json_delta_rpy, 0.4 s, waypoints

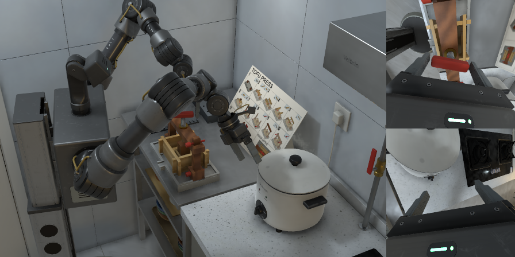R 566 -241 293, 42 -41 -81, 18 -84 51, 110. L 421 127 244, 0 0 -100, 99 -13 0, 94. Base. Camera 112 -1501 1316, 17 81 -56, 98 -21 0

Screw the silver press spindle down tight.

{"right": {"position": {"x": 0.1, "y": 0.0, "z": -0.1}}, "left": {"position": {"x": 0.0, "y": -0.2, "z": 0.1}, "rotation": {"roll": 0.3, "pitch": 0.1, "yaw": 31.7}}, "base": {"forward": 0.1, "left": 0.0, "turn_left": 0.0}}
